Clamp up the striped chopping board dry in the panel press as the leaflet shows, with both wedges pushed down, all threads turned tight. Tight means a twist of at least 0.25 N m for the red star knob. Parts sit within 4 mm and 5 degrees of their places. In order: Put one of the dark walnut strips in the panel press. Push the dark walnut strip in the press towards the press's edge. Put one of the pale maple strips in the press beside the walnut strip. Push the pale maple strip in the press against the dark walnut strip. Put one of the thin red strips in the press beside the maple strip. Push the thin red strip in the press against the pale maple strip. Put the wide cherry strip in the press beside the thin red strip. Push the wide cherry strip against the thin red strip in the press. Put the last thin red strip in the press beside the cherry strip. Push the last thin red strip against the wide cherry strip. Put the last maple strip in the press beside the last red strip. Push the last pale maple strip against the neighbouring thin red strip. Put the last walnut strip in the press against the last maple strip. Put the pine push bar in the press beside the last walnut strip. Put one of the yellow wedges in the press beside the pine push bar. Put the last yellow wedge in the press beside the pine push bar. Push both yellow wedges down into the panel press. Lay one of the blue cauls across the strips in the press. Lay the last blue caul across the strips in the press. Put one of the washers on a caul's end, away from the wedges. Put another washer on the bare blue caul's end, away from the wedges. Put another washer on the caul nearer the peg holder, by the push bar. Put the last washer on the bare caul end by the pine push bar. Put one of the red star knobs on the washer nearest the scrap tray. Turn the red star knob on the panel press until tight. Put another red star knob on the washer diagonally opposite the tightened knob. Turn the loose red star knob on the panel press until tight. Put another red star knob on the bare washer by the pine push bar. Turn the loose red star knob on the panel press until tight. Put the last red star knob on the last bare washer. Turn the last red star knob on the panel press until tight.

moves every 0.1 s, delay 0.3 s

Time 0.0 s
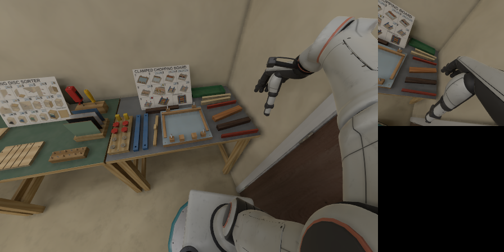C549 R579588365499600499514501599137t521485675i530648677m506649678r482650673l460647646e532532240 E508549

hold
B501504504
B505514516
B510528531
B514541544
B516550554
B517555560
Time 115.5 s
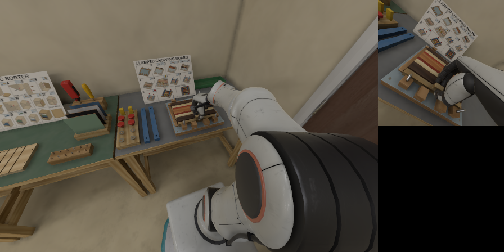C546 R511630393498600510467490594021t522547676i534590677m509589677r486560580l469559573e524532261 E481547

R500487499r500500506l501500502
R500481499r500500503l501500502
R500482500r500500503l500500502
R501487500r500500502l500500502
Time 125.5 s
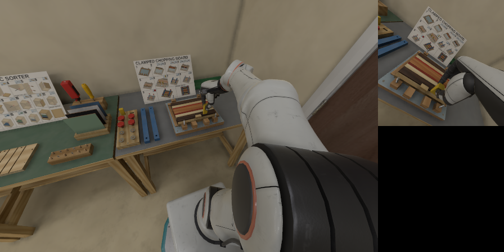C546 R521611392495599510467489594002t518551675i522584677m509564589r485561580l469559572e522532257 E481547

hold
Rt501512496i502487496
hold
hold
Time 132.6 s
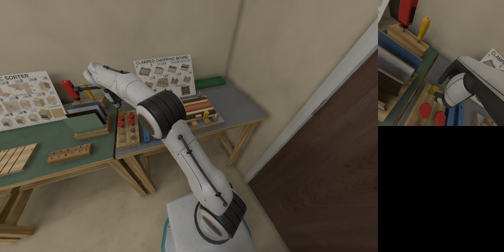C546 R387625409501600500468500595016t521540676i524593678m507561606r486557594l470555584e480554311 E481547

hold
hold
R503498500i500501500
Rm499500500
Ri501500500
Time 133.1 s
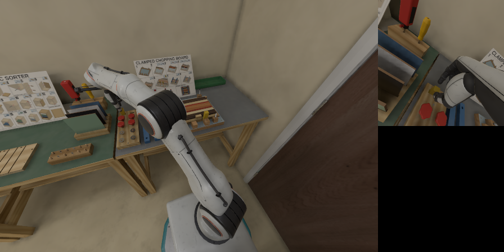C546 R387625409500600501468499595016t521540676i525592678m506561606r486557594l470555584e481553311 E481547

Rm499500500
Rm499500500
Rm499500500
Rm499500500
Ri501500500m499500500
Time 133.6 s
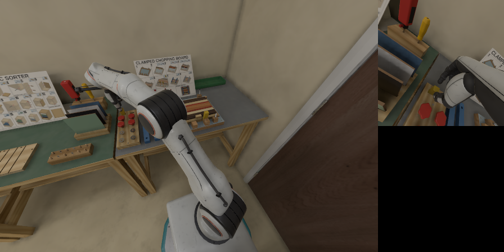C546 R387625409500600501468499595016t521540676i526592678m505562606r486557594l470555584e481553311 E481547

Rm498500500
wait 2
R501506499i500501500m499500500
R500513499m498500500
R500514499i500501500
R501509499t500502500i500502500
R502504500t500508500i501497500
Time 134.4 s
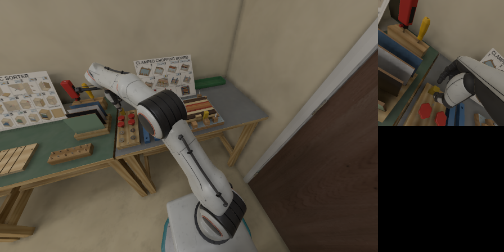C546 R387625409500600501468499595015t521540676i528592678m503562606r486557594l470555584e481553311 E481547

R502502500t500511500i501494500
Rt500510500m499500500
Rt500503500i500493500
Rt500503500i500493500
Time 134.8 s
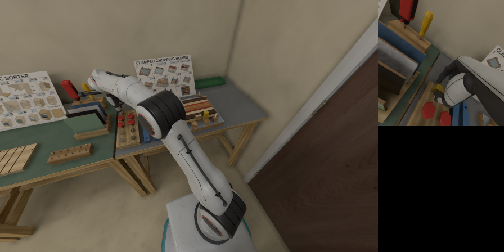C546 R387631409500600501468499595013t521543676i530592678m502561606r486557594l470555584e480554311 E481547

Rt500502499i497502499m501501500
Rt501509497i497499497m502501497r500500497l500501498
Rt502514495i497493496m503499495r500500496l501500496
Rt502513496i498489496m503499495r500500496l501501496
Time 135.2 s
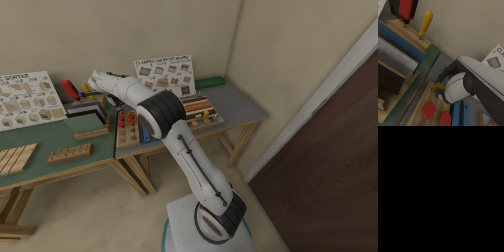C546 R387631409500600501468499595003t521550677i531587679m501561605r486557594l470555584e480554311 E481547

Rt502511497i498489497m503500495r500500496l501501496
Ri498489497m502500495r500500496l501501496
Rt502510497m502500496r500501496
Rm501500496r500501496l500501497
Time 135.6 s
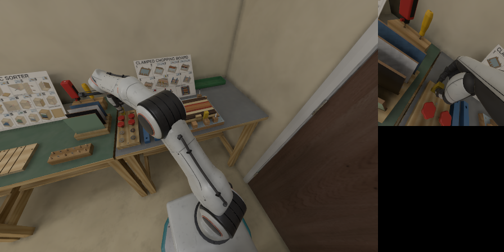C546 R387631409500600501468499595000t521554675i528588677m505561601r486557590l470556581e480554311 E481547

R501497499i499490497m501500496r500501496l500501497
R501488499m501500496r500501496l500501497
R503476499t502511497m501501496r499501496l500501497
R510465498i501490497m500501497
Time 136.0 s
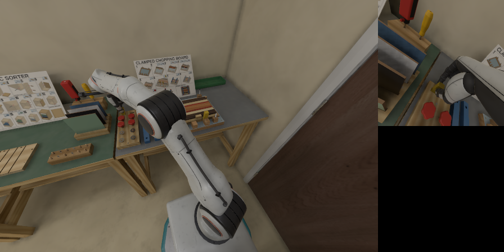C546 R387631409500600501468499595000t520553676i525588677m508561595r486557586l470557577e480554311 E481547

R519462496i500489497m501502498r499502498l500501498
R534472492
R546487489501500500500
R552496489t501512496i501488496r500502499
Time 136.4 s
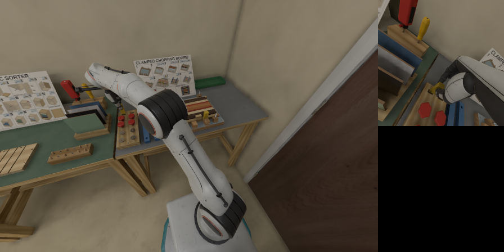C546 R389623409500600501468499595000t519554676i524588677m509562590r486558581l469559573e482552310 E481547

R552497489500500500500
R553497489500500500500
R552497488501500500500
R552497488
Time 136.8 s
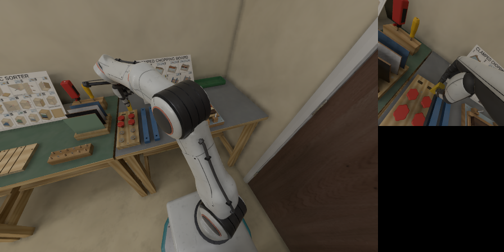C546 R406615405499600503468497595001t519554676i522588677m510563589r486560580l469559572e496541301 E481547

R553497489500500499500t501512496i502488497
R553496489500500499500
R552496489501500499500
R553497489
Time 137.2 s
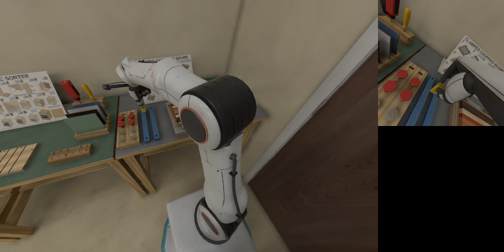C546 R428615401498600505467495594000t518554676i522587677m510563589r486561579l469559572e510534290 E481547

R552497489500500500500
R552497489500500500500
R553497489
R553497489501501499500
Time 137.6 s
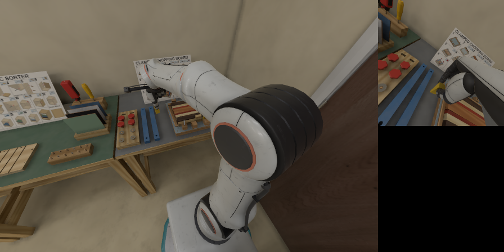C546 R448614397498600506467493594000t516554675i523587677m510563589r486561579l469559572e522531277 E481547

R552497489t501511497
R552497489500500499500
R552498489500500499500
R549498490
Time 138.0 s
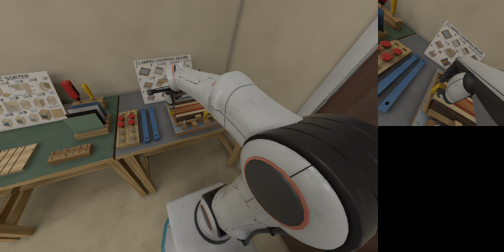C546 R473613392496600508468491594000t516554675i523587677m510563589r486561579l469559572e528531263 E481547

R545499491500500499500
R530504495500500499500
R515509498
R505508499
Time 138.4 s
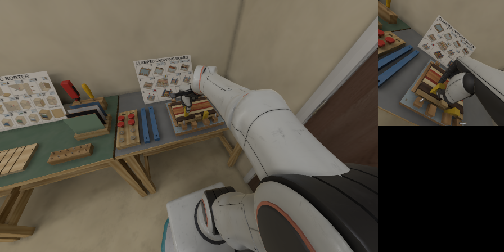C546 R495612387496599510468490594000t514554675i523586677m510563589r486561579l469559572e527533251 E481547

R502502500
hold
hold
hold
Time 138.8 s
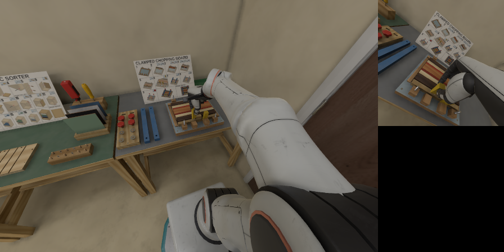C546 R503614385496599510468489594000t514554675i523586677m510563589r486561579l469559572e525534249 E481547

hold
R500500500
R499500500
hold
R500500500
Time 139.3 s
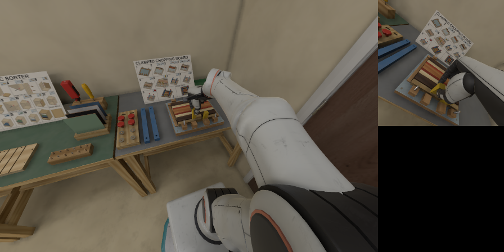C546 R503614386497599510467490594000t514554675i523586677m510563589r486561579l469559572e525534249 E481547

hold
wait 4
R500501499501503501500
R499503499501507502500
R499504498502510502500
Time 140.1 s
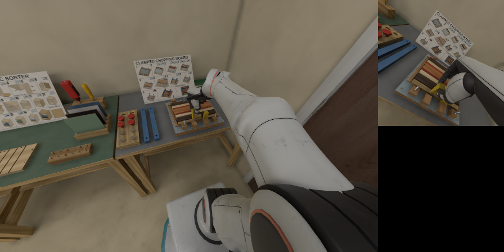C546 R503615386497599510468490594000t514554675i523586677m510563589r486561579l469559572e525534249 E481547

R498505497502512503500
R498505497502511503500t503512496
R498504498502508502500
R500505499501504500500
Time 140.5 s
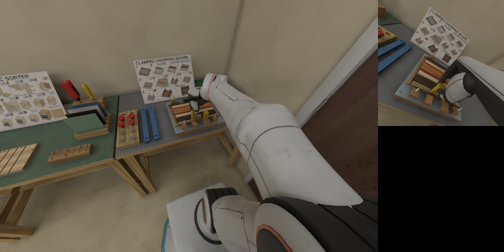C546 R503616385495599512479487597000t514554675i523586677m510563589r486561579l469559572e526535247 E481547

R500506500500502500500
R500506499
R501505498
R501505499
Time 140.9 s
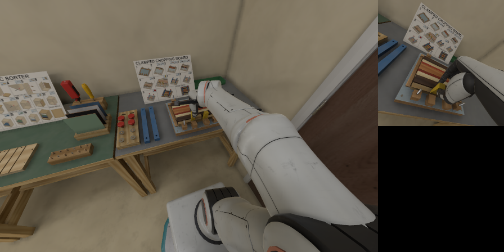C546 R502618385494599514489485598000t514554675i523586677m510563589r486561579l469559572e528535244 E481547

R501505500
R500506501
R500506502
hold
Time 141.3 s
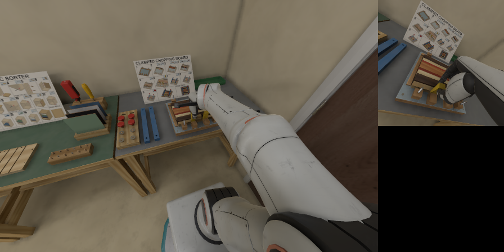C546 R502621384494599514490485598000t514554675i523586677m510563589r486561579l469559572e528535244 E481547

R500501500501500500500
hold
hold
hold
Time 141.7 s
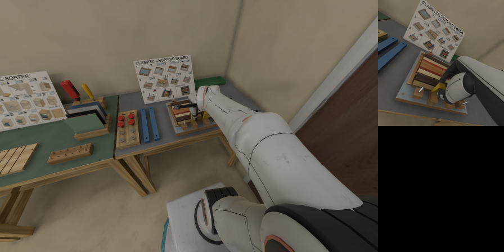C546 R502623385494599514490486598000t514554675i523586677m510563589r486561579l469559572e528535246 E481547

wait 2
Rt502506498i501495498
Rt500501500i500499500
Rt500499500i500501500
Rt500498500i500501500
Rt500498500i500502500
Rt501497500i500503500
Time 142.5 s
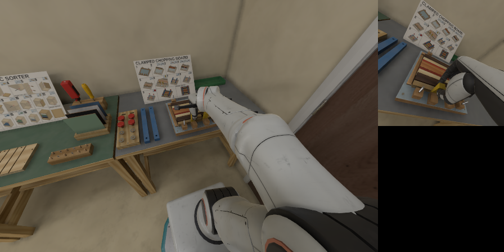C546 R502623385494599515490485598001t514553675i523587677m510563589r486561579l469559572e528535245 E481547

Rt501497500i500503500
Rt503493500i499503500m500499505r500499502l500499502
Rt505493501m500499508r500497509l501497508
Rt505494501i499500501m499499508
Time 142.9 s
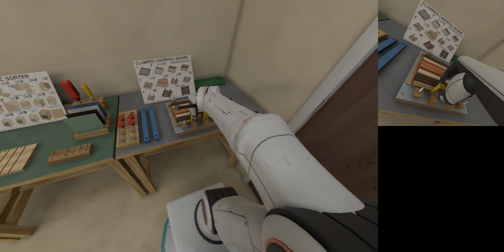C546 R502623385494599515490485598005t514551675i523590677m510563589r486561579l469559572e528535245 E481547

R501495500t504497501m500497506r500499504l500499504
R501486500m500498506r500500503l501498504
R500479500m500499505r500500503
R500477501499499500500t501499500i499499500l501499504
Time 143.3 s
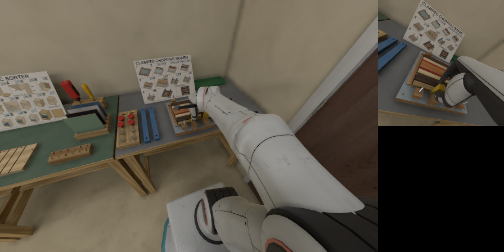C546 R502623385494599515490485598013t518543676i522593678m509562597r486558587l469556578e528535245 E481547

R500482505498496499500m499501502r500500503
R499492511498491497500m500501502r500500503l500501502
R498500515497488496500m500501502
R498501515497487497500m500501502r500499502
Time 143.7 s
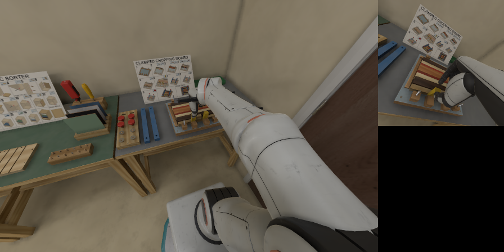C546 R502614385494599514489485598014t521541677i522592678m509560603r486558591l470555583e528536244 E481547

R499501512498490498500r500499501
R499504507499494499500
R499506503
R500505502
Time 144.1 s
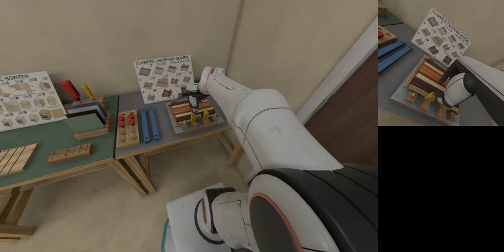C546 R501614391497600509471490595014t521541676i521592678m509561605r486557594l470555584e526533252 E481547

R500504501
R500504500
R500503500
Ri501500500m499501501
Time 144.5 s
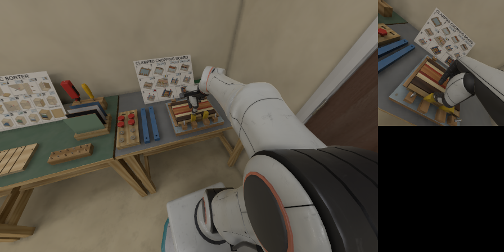C546 R501616392497600508468491594015t521541676i521592678m509561605r486557594l470555584e525532257 E481547

hold
hold
hold
R501500500500499500500
hold
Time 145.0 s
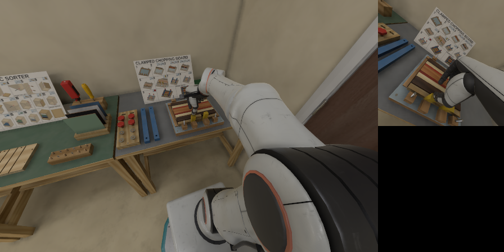C546 R501617392497600509468491594015t521541676i522592678m508562606r486557594l470555584e525532257 E481547

hold
hold
R500495499
R500490499
R500491499
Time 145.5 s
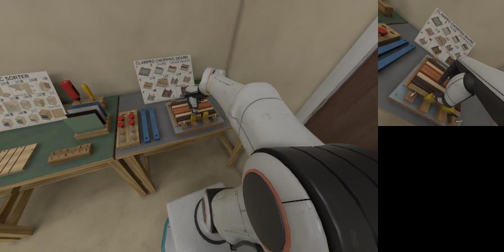C546 R501617392497600508467491594015t521541676i523592678m508562606r486557594l470555584e525532257 E481547

Rm499500500
hold
hold
Rt500498501i500503501m499500501
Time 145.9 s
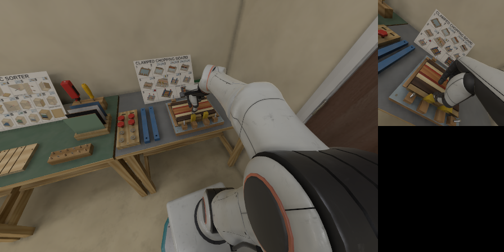C546 R501614392497600509467491594015t521541676i523592678m508562606r486557594l470555584e525532256 E481547

Rt500487503i501517503m499501512
Rt500467503i504535503m497520548
Rt501457500i509543500m498551566
Rt501458496i508534497m499582554
Rt500473495i508522495m501559524
Ri504511497m503538503
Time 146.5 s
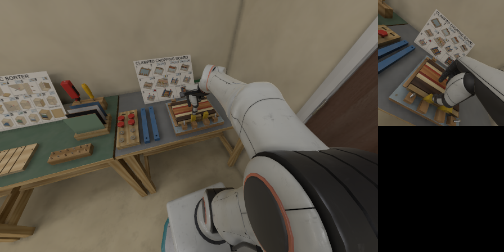C546 R501614392497600508467491594039t521527680i524610682m507563624r486557594l470555584e525532256 E481547

Rm502514499
hold
R501498500
R499490500500502500500i499500500m501500500
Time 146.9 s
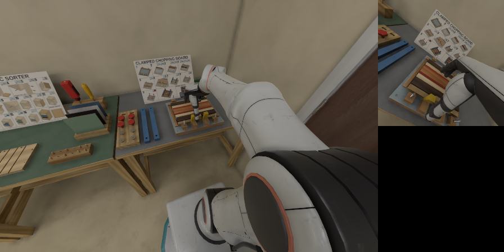C546 R501614392497600508467491594137t521485675i534647678m507641678r486557594l470555584e525532256 E481547

R497481500500503500500t500508502i499496501m501497500
R490487500500507500500t500513502i499490501m501492500
R483500501499512501500t500516501i500486501m501487500
R479508502499514501500t500512500i500489500m500487500
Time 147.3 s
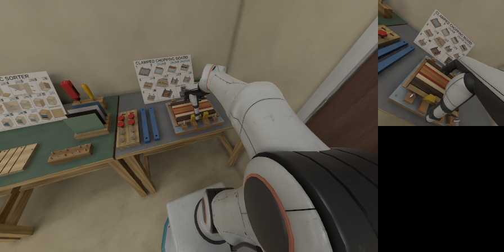C546 R501614392497600508468491594137t521484675i535649677m508649678r486557594l470555584e526532256 E481547

R478508502499515500500t500510499i500489499m500488500
R477507501499515500500t500511500i500489500m500488500
R476508501499516501500t500514500i500489500m500488500
R475510502499518501500t500514500i500487500m500488500
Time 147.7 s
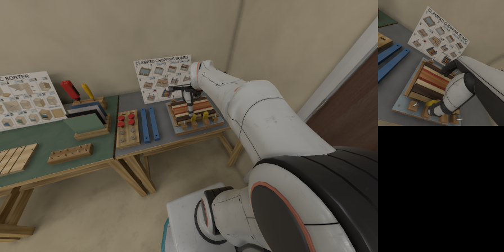C546 R495611393498600508483492598114t521501677i534634678m509637678r486557594l470555584e528532256 E481547

R474510503500519501500t500511500i500488500m500488500
R475509503500518501500t500510500i500488500m500488500
R475510502499518501500t500509500i500488500m500488500
R475510502498518501500t500508500i500488500m500488500
